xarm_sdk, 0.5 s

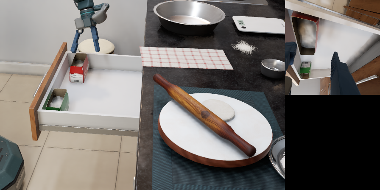R 619 150 135, 28 -43 -86, 95 3 30, 90. Camera 830 -1340 845, 0 85 -53, 100 3 6
arm.set_servo_cartesian([619.4, 149.6, 134.6, 161.0, 24.6, 83.4])
arm.set_gripper_position(848)

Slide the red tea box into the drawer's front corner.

arm.set_servo_cartesian([682.0, 150.9, 123.4, 155.8, 11.0, 89.3])
arm.set_gripper_position(850)
